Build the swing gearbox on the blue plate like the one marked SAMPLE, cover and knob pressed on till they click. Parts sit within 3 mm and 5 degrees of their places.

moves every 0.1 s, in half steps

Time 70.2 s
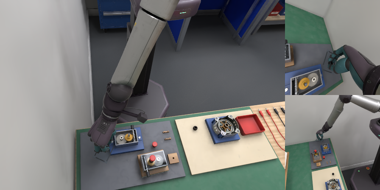C556 R482669307500600500447500415009t515534625i525556625m506559626r490542556l478541551e525543369

R540478528500552500500
R540482528500552500500
R540486528500552500500
R541490527500552500500
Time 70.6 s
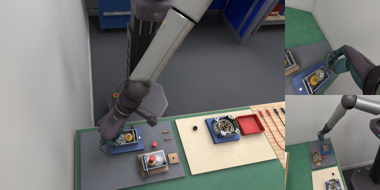C556 R488666311500600499426499433009t515534625i525556625m506559626r490543556l478541551e545545371

R542494528500552500500
R540496528501552501500
R540498528501552501500t502513496i498494498
R540502528501552501500t502514496i498493498
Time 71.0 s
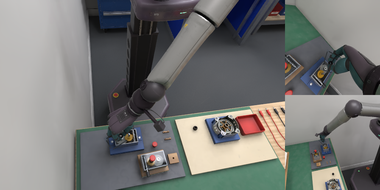C556 R494665316500600499410499456009t515534625i525556625m506559626r490543556l478541551e561551375

R540506528500552500500t502513496i498494498
R537512525500550500500t502514496i498493498
R528516520500540500500t501511497i498494498m500494497
R520520514500528500500
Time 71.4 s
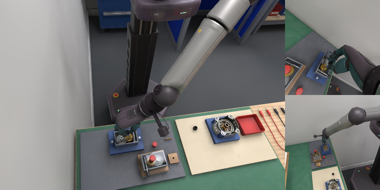C556 R500667319500600499402499482009t515533625i524557626m506559625r490543556l478541551e571557378

R508518508m500494498
R503516506
hold
hold
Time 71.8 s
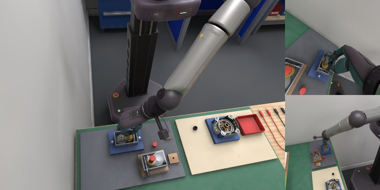C556 R501670320499600499401499488010t515533625i524557626m507559626r490543556l478541551e572560378

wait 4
R496500501
hold
R494500500
R496500501
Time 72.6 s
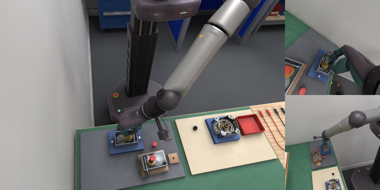C556 R501670320499600499401499488010t515533625i524557626m507559626r490543556l478541551e572561378

hold
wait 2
R499502501499506501500
R499506501496510501500
R499508501496512501500
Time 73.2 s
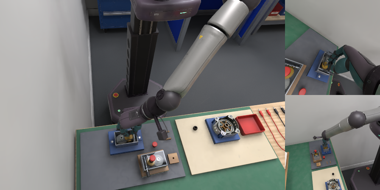C556 R501671320499600499400499490010t515533625i524557626m507559626r490543556l478541551e572562378

hold
R499506501
R499506501
R499508501
